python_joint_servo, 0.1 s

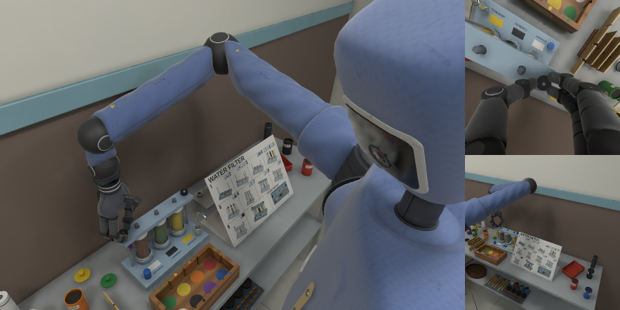R joints 104 34 -112 110 -73 6 65, 719 -153 1064, 0 0 -100, -16 99 0, 17, tips 0 -21 176, 15 18 177, -15 19 177. Torso joints 841. Base. Camera 148 288 1822, 33 -74 -58, -91 -42 2
arm.servo_j([1.808, 0.600, -1.956, 1.912, -1.273, 0.098, 1.134])
arm.gripper.move(0.017)
arm.move_thumb(0.000, -0.021, 0.176)
arm.move_index(0.015, 0.018, 0.177)
arm.move_middle(-0.015, 0.019, 0.177)
torso.move(0.841)
base.move(0.000, 0.000, 0.000)

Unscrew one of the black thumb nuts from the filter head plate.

arm.servo_j([1.834, 0.589, -1.994, 1.911, -1.242, 0.113, 0.723])
arm.gripper.move(0.002)
arm.move_thumb(0.000, -0.012, 0.173)
arm.move_index(0.015, 0.010, 0.175)
arm.move_middle(-0.015, 0.011, 0.175)
